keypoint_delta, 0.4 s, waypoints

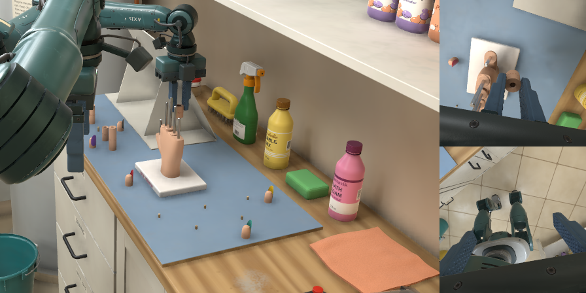R -168 386 806, 0 100 0, 13 0 -99, 110. L -55 563 1423, 1 100 1, 88 -1 48, 20. Base. Camera 735, 3 42 91, 100 -7 0

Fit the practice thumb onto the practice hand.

R500500500 L459469486481501489516500509 B500500500
